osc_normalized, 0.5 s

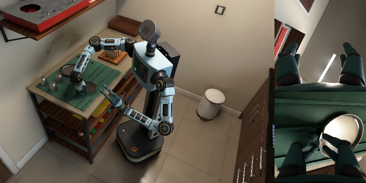R 482 -249 873, -19 -12 -97, -82 -53 23, 10, tips 19 -13 131, 19 13 131, -19 13 131, -19 -13 131. L 424 129 1207, 50 -17 85, -10 96 25, 112, tips 19 66 131, 19 -66 131, -19 -66 131, -19 66 131. Base. Camera 766 931 2128, -40 -57 -72, -87 49 10

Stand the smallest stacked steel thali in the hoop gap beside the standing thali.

[0.000, 0.000, 0.000, 0.000, 0.000, 0.000, 0.99, 0.000, 0.031, 0.000, 0.000, -0.040, 0.000, 0.000, -0.040, -0.003, 0.000, 0.040, 0.001, 0.000, 0.000, 0.000, 0.000, 0.000, 0.000, -1.00, 0.000, 0.000, 0.000, 0.000, 0.000, 0.000, 0.000, 0.000, 0.000, 0.000, 0.000, 0.000, 0.000, 0.000, 0.000]
